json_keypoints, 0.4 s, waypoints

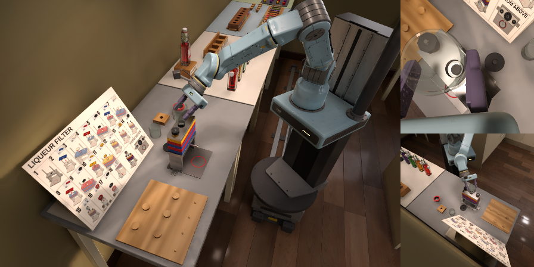R 713 -55 1097, 79 3 -62, 6 -100 3, 54. Base. Camera 1024 636 1689, -37 -62 -69, -87 50 1
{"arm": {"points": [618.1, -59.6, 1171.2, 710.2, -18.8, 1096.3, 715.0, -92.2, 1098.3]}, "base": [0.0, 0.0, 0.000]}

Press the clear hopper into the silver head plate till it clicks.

{"arm": {"points": [624.0, -57.4, 1158.6, 714.9, -21.2, 1081.0, 719.4, -89.8, 1084.9]}, "base": [-0.1, 0.0, 0.000]}
